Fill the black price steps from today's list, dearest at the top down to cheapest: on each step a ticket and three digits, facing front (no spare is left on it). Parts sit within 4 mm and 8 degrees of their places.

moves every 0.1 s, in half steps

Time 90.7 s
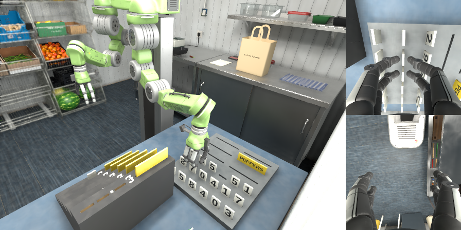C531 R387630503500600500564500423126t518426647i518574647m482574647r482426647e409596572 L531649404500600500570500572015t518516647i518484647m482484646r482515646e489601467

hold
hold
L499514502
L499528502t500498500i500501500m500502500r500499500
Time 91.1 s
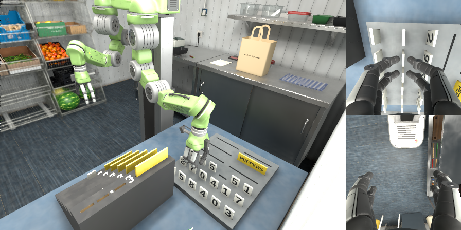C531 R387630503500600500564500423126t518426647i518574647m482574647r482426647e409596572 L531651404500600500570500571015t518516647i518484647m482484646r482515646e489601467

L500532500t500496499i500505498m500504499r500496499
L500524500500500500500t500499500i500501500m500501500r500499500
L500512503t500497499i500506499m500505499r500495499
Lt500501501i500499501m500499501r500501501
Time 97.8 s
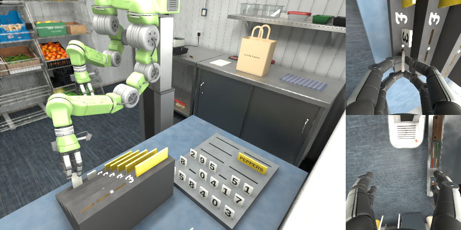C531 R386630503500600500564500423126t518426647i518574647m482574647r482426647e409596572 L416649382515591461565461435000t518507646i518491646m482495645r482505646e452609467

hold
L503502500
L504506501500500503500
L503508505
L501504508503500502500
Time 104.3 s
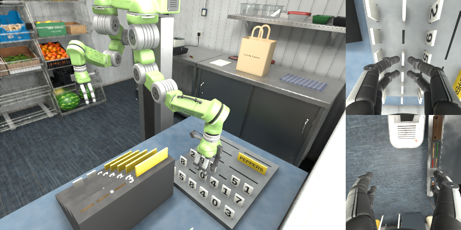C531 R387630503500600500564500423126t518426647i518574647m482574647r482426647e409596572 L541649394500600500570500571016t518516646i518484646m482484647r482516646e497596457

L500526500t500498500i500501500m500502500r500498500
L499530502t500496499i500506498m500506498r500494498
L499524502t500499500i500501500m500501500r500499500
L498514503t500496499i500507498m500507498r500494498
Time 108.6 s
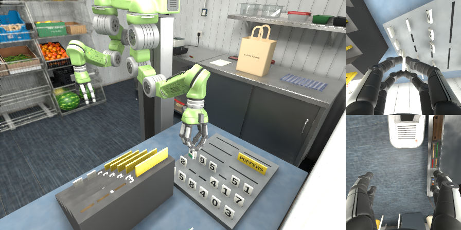C531 R387630504500600500564500423126t518426647i518574647m482574647r482426647e409596572 L526622399501595470592510537000t518509645i518493645m482496646r482505646e485597474

L449402490473538486500e486502514
L451406479473536486500
L444414468473534486500
L433424462474532484500
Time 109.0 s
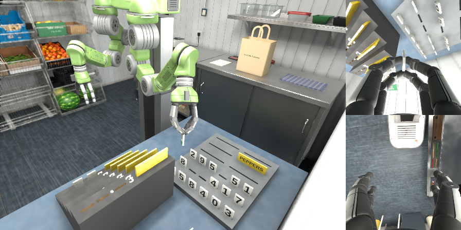C531 R387630503500600500564500423126t518426647i518574647m482574647r482426647e409596572 L515603394502587451599504510000t518509645i518493645m482496646r482505646e482597475

L418444458477528481500
L407464459479526481500
L398484465481524482500
L394498472482524483500
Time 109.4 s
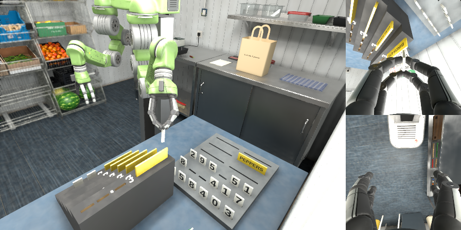C531 R387630503500600500564500423126t518426647i518574647m482574647r482426647e409596572 L496594385503579438599490491000t518509645i518493645m482496646r482505646e477601474

L394510479485522483500
L393518484487522482500
L393526487491520480500
L395530491494518482500
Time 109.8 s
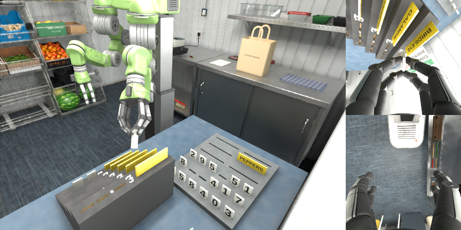C531 R387630503500600500564500423126t518426647i518574647m482574647r482426647e409596572 L473598380503572431594474478000t518509645i518493645m482496646r482505646e471608476

L397534492497518482500
L397536495498516483500
L397542495501516483500
L398544496505514484500
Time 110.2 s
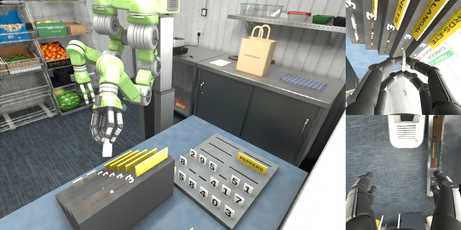C531 R387630503500600500564500423126t518426647i518574647m482574647r482426647e409596572 L451606378505571430586462467000t518509645i518493645m482496646r482505646e466612477

L402548498508514483500
L403552500510514485500
L407556498512512484500
L412560499517512485500
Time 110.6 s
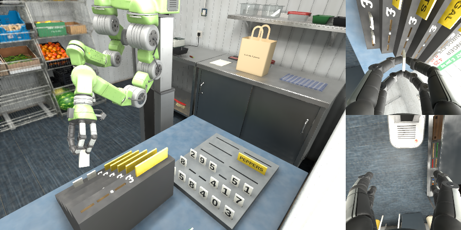C531 R386630503500600500564500423126t518426647i518574647m482574647r482426647e409596572 L430617377508575435578454457000t518509645i518493645m482496646r482505646e459612473

L414566498521512486500
L421570496523510487500
L434576496524508489500
L448580495524508489500
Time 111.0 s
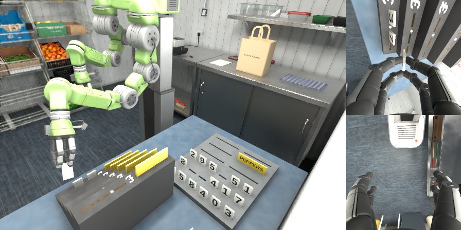C531 R386630503500600500564500423126t518426647i518574647m482574647r482426647e409596572 L413633376512584447569455444000t518509645i518493645m482496646r482505646e449609466

L468570492521506493500
L486554492517504495500
L498542493512502497500
L501534496508502499500
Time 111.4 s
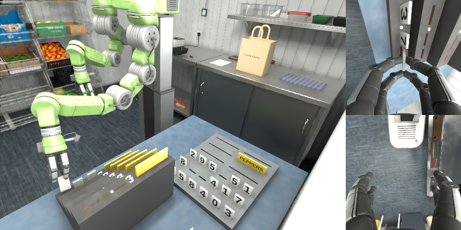C531 R386630503500600500564500423126t518426647i518574647m482574647r482426647e409596572 L409646375515590459565459436000t518509645i518493645m482496646r482505646e445608460

L501520498
hold
L500498503500500500500
hold
hold
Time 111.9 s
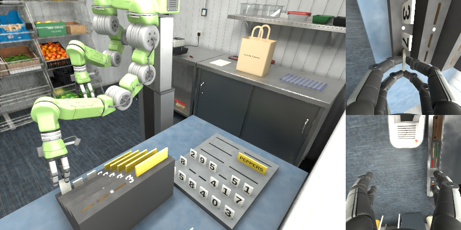C531 R386630503500600500564500423126t518426647i518574647m482574647r482426647e409596572 L408649374515591460565461435000t518509645i518493645m482496646r482505646e445608459

L500504503493502502500
L502508504488504506500
L501508508
L501500511499500502500
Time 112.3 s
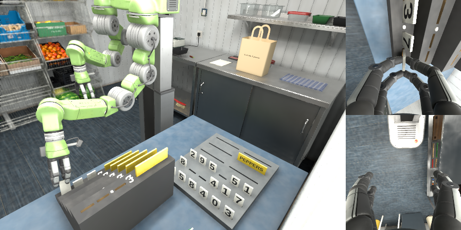C531 R386630503500600500564500423126t518426647i518574647m482574647r482426647e409596572 L409650375512589455565459436000t518509645i518493645m482496646r482505646e447610462

L503498502512498507500
L509498492527496514500
L512500482534496515500
L510504477537496514500
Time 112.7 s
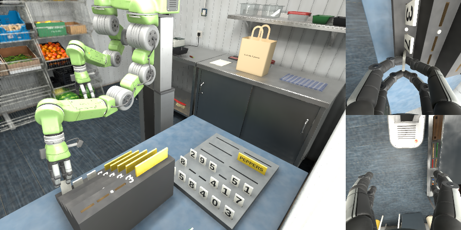C531 R386630503500600500564500423126t518426647i518574647m482574647r482426647e409596572 L410651374506595470569474432000t518509645i518493645m482496646r482505646e447606456

L510510475538498513500
L510516477534498512500
L507512488522500507500
L502502497508500503500
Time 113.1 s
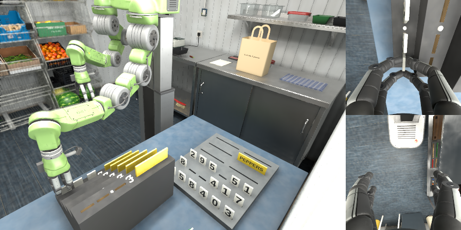C531 R386630503500600500564500423126t518426647i518574647m482574647r482426647e409596572 L411653369499600493571496430000t518509645i518493645m482496646r482505646e446597443

hold
hold
Lt500491496i500512495m500514493r500486493
Lt500499500i500501500m500501500r500499500
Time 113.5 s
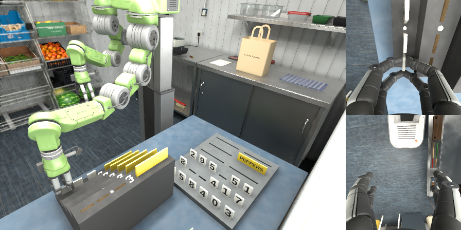C531 R387630503500600500564500423126t518426647i518574647m482574647r482426647e409596572 L411653370499600493571496430000t518509646i518493645m482495647r482506647e446597443

Lt500501500i500499500m500499500r500501500
L500498503t500502500i500499500m500499500r500501500
Lt500502499i500498499m500499499r500502499
Lm500498499
Lt500501500
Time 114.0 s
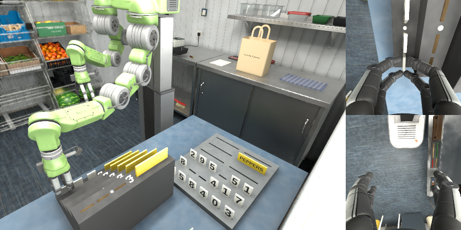C531 R386630503500600500564500423126t518426647i518574647m482574647r482426647e409596572 L411653370499600493571496430006t518512645i518490645m482493647r482508646e446597443

Li500499500m500497500r500503500
L500496503t500502501i500497501m500493500r500506500
L500490503i500497501
L505476504t500503500i500495501m500494500r500505500
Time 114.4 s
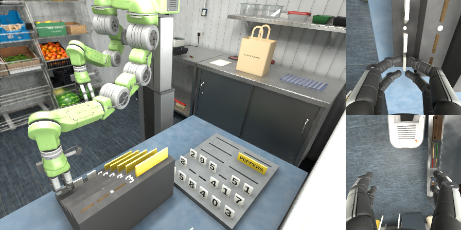C531 R387630503500600500564500423126t518426647i518574647m482574647r482426647e409596572 L411653370499600493571496430010t518514646i518488646m482487646r482513646e446597443

L513456500t500502500
L532440495500498497500
L556430488498496496500
L574428484498496496500
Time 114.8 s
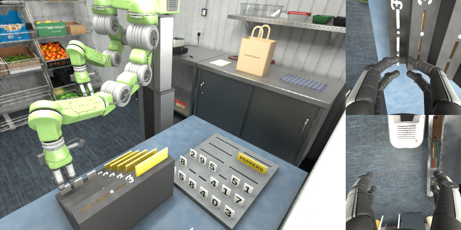C531 R386630503500600500564500423126t518426647i518574647m482574647r482426647e409596572 L417642368500600492572495431015t518515646i518484646m482484646r482516646e448594442

L585430483499494494500e527480488
L591434485499492494500
L591434485499490494500
L593438489499488494500
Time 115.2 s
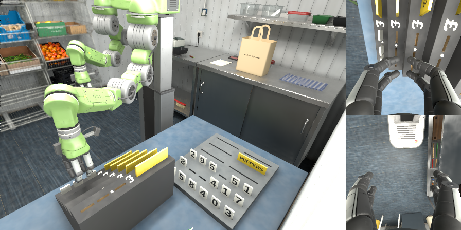C531 R387630503500600500564500423126t518426647i518574647m482574647r482426647e409596572 L436628365504600491575492435015t518515646i518484646m482484646r482516646e455589440

L594440491498486496500
L597444493498484496500
L599446494498482496500
L601450498498480499500
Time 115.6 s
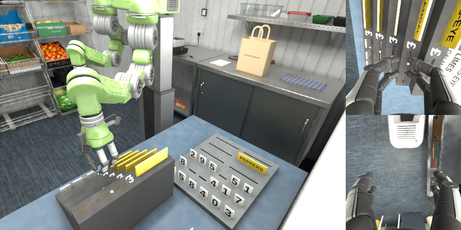C531 R387630503500600500564500423126t518426647i518574647m482574647r482426647e409596572 L457616362507599491582489444015t518515646i518484646m482484646r482516646e463582439

L601454501498478499500
L605458507498476499500
L605462509498474499500
L607470513500472500500
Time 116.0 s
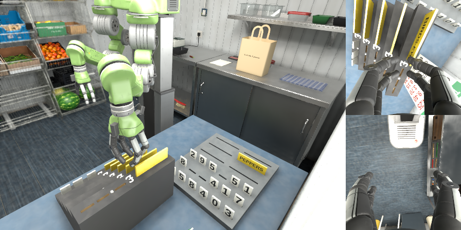C531 R387630503500600500564500423126t518426647i518574647m482574647r482426647e409596572 L479607363509599491591488459015t518515646i518484646m482484646r482516646e472576439

L608480519500470500500
L608490525499468502500
L607502529499466502500
L606514533499466502500
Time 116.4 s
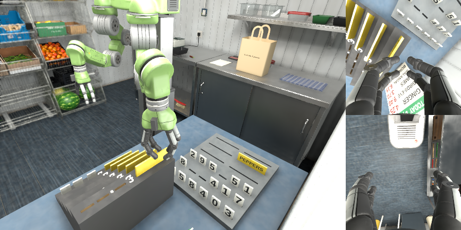C531 R387630503500600500564500423126t518426647i518574647m482574647r482426647e409596572 L502605368509599493598490481015t518515646i518484646m482484646r482516646e482574441

L602528535499464502500
L597542539500460503500
L590550538499458504500
L585560537499456504500
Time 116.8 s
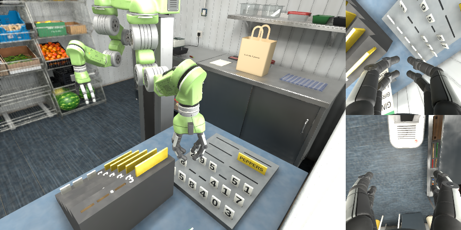C531 R387630503500600500564500423126t518426647i518574647m482574647r482426647e409596572 L523614375508600495599493510015t518515646i518484646m482484646r482516646e490578445

L582568535499454504500
L576574533501454506500
L572578529501452506500
L567578525501452506500
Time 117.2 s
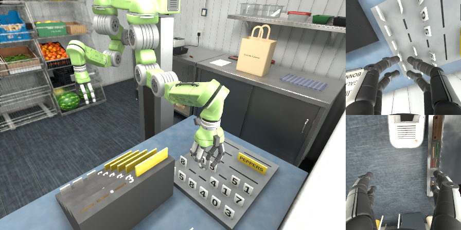C531 R387630503500600500564500423126t518426647i518574647m482574647r482426647e409596572 L539630382504600498590497543015t518515646i518484646m482484646r482516646e498585448

L558574520501454506500
L544564515502460504500
L531552509500468503500
L519540505499478502500
